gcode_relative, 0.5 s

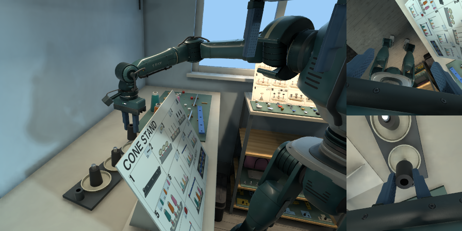R 461 -464 933, -1 0 -100, 56 -83 -1, 31. L 352 -9 1257, 0 0 -100, 0 -100 0, 110. Base. Camera 635 187 1295, -43 -80 -42, -89 46 3

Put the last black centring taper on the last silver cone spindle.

T1 G91 G1 X-0.5 Y-0.2 Z-46.8 A0.0 B0.0 C0.0 S25.5
